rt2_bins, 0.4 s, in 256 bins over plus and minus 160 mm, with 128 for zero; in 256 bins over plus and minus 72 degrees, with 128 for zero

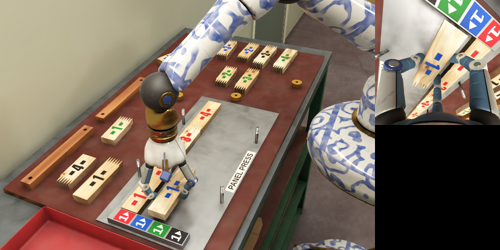R 466 364 53, -1 0 -100, 100 0 -1, 53, tips 0 -37 147, 29 16 146, -30 17 147. Base. Camera 100 963 722, 38 -72 -58, -90 -44 -3

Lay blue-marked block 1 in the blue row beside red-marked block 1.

0 128 128 116 128 128 128 186 128 128 128 128 128 128 128 128 128 128 128 128
